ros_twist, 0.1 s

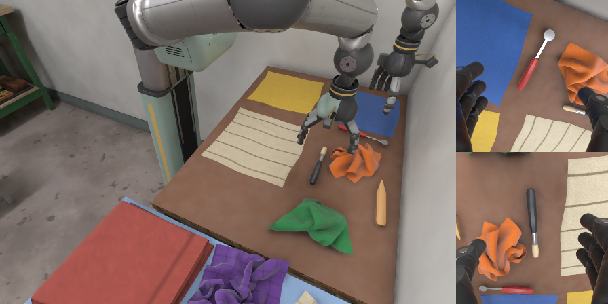R 493 -106 937, 0 -1 -100, -100 0 0, 110, tips 0 -65 146, 23 62 147, 0 62 147, -23 62 147. L 604 145 962, 0 0 -100, 25 -97 0, 110, tips 0 65 145, 23 -62 147, 0 -62 147, -23 -62 147. Base. Camera 510 -705 1429, -34 63 -70, 89 45 -2

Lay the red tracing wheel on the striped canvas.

right_twist: {linear: {x: 0.001, y: 0.003, z: -0.020}, angular: {x: 0.00, y: 0.00, z: 0.00}}
right_gripper: {position: 0.094}
right_thumb: {thumb_x: 0.000, thumb_y: 0.019, thumb_z: -0.009}
right_index: {index_x: 0.000, index_y: -0.032, index_z: -0.010}
right_middle: {middle_x: 0.000, middle_y: -0.032, middle_z: -0.010}
right_ring: {ring_x: 0.000, ring_y: -0.032, ring_z: -0.010}
left_twist: {linear: {x: -0.011, y: 0.000, z: -0.021}, angular: {x: 0.00, y: 0.02, z: 0.66}}
left_gripper: {position: 0.094}
left_thumb: {thumb_x: 0.000, thumb_y: -0.010, thumb_z: 0.001}
left_index: {index_x: 0.000, index_y: 0.034, index_z: 0.000}
left_middle: {middle_x: 0.000, middle_y: 0.033, middle_z: 0.000}
left_ring: {ring_x: 0.000, ring_y: 0.033, ring_z: 0.000}
cmd_vel: {linear: {x: 0.000, y: 0.000}, angular: {z: 0.00}}
